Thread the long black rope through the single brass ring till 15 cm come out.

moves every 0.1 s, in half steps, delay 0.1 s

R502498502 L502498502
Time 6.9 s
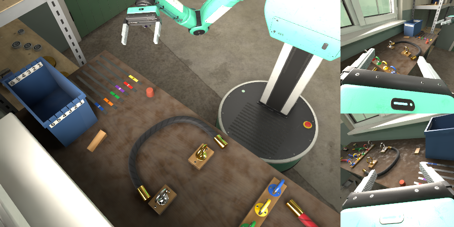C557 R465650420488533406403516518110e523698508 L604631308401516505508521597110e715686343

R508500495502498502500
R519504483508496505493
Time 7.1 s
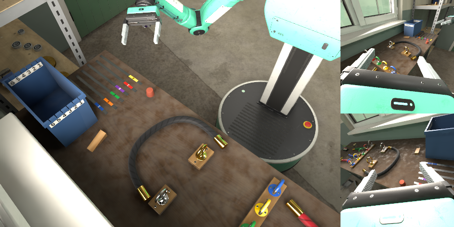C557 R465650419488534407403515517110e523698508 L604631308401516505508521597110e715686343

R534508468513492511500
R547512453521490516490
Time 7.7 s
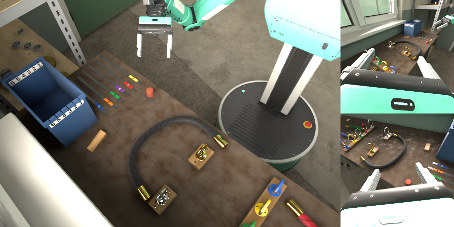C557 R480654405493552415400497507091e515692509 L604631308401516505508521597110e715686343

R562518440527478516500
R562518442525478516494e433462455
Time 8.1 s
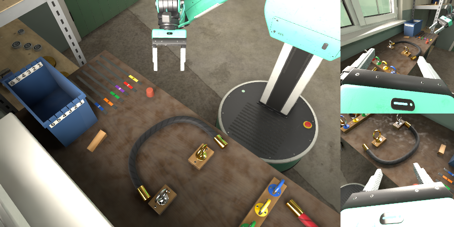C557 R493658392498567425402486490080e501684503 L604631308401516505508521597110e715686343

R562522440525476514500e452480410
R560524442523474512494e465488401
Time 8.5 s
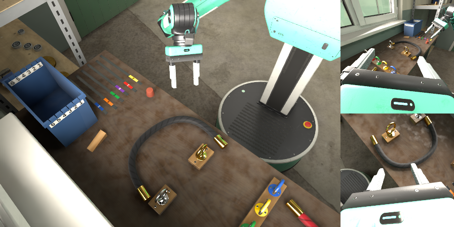C557 R506664379504579439407480469068e491680485 L604631308401516505508521597110e715686343

R558532442523472510500e479476406
R556538444524472508495e474464418
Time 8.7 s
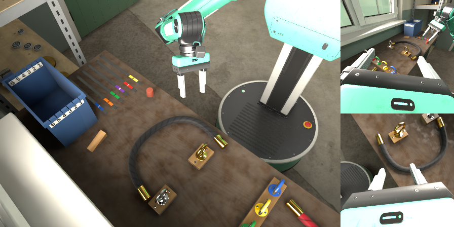C557 R513667373506584447412480458063e489679474 L604631308401516505508521597110e715686343

R550544451522472506500e487474427
R541548459520472505500e496486438
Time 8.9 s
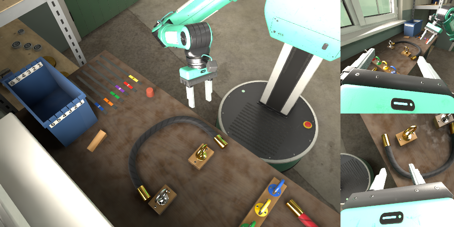C557 R519672367508589455417481447058e486675465 L604631308401516505508521597110e715686343

R528544468516478503500e499490454
R518536479512484501500
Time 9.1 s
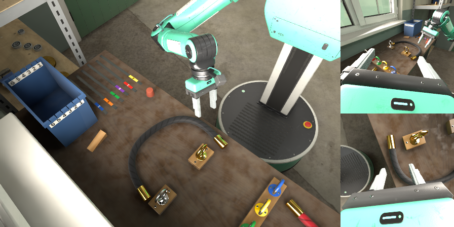C557 R523677362511592463423484438058e486673458 L604631308401516505508521597110e715686343

R509522491506490500500
R504508498502496500497
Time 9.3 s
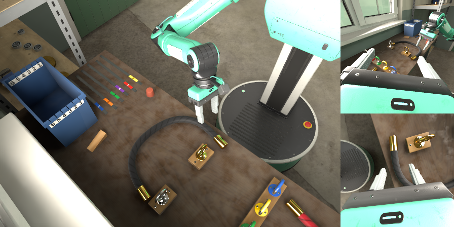C557 R524681360512594467426486434058e486673455 L604631308401516505508521597110e715686343

hold
hold
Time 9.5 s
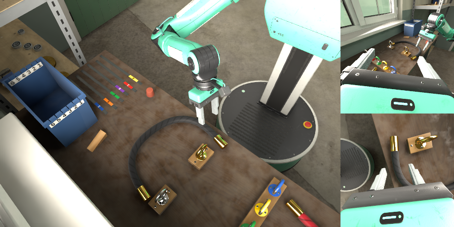C557 R524681360512594468427486433055e486673454 L604631308401516505508521597110e715686343

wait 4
R500498504
hold
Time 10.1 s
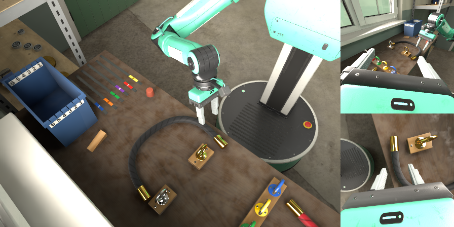C557 R524681360512594467427486433055e486673454 L604631308401516505508521597110e715686343

hold
R502500502500500500497
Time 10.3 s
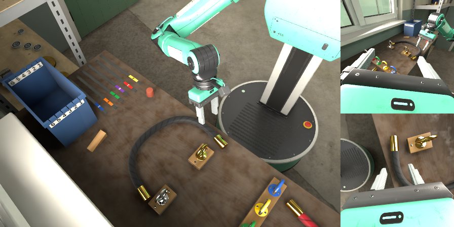C557 R524681360512594467427486433055e486673454 L604631308401516505508521597110e715686343

R502512502
R502528500498500500495
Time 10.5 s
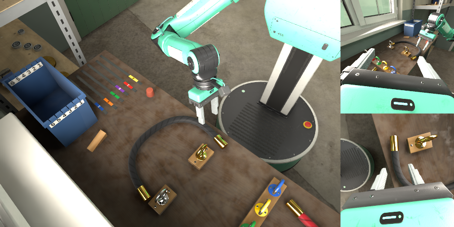C557 R524682360512594467427486433052e487673455 L604631308401516505508521597110e715686343

R500546498498502500500
R502554496500502500496
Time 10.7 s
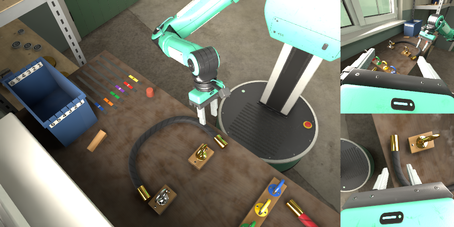C557 R525686360512594467427486433047e487675457 L604631308401516505508521597110e715686343

R504552494
R505542492500500500497
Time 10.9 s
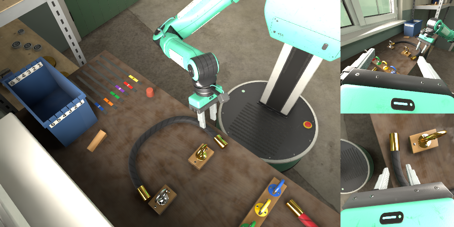C557 R525692359512594467426486434043e489677458 L604631308401516505508521597110e715686343

R503532492
R503524492
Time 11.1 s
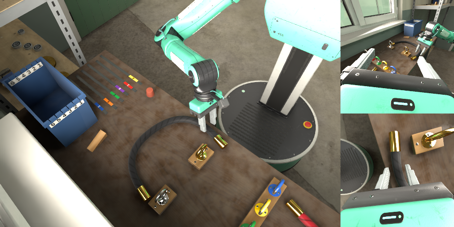C557 R525695359512594467426486434040e489678458 L604631308401516505508521597110e715686343

R502514496
hold
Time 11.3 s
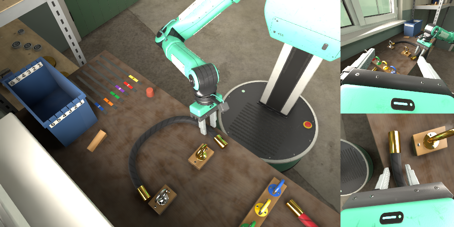C557 R525698358512594467426486434040e490679458 L604631308401516505508521597110e715686343

hold
R500498502498500500460
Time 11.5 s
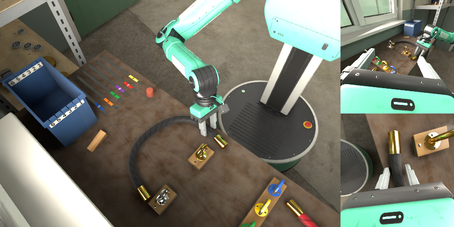C557 R526699357512594467426486434040e490679458 L604631308401516505508521597110e715686343

hold
hold
